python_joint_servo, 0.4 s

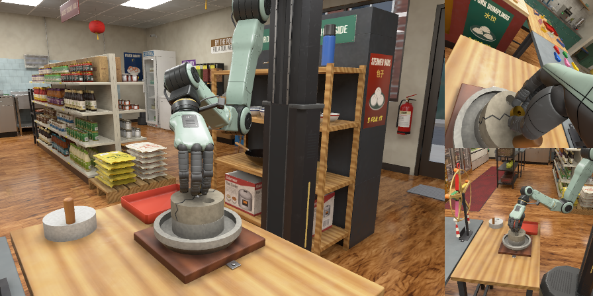R joints -36 13 106 23 -90 -35, 451 387 143, 1 0 -100, 23 97 0, 18, tips 20 37 148, 27 73 150, 4 75 150, -16 68 145. Torso joints 760. Camera 712 1005 371, -45 -87 -21, -89 46 0
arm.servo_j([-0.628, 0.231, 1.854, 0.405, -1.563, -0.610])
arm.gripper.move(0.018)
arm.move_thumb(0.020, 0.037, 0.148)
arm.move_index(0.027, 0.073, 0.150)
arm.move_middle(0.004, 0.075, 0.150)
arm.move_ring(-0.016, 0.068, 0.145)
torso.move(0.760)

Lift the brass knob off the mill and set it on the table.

arm.servo_j([-0.621, 0.268, 1.866, 0.431, -1.636, -0.636])
arm.gripper.move(0.004)
arm.move_thumb(0.022, 0.060, 0.140)
arm.move_index(0.027, 0.057, 0.144)
arm.move_middle(0.006, 0.067, 0.146)
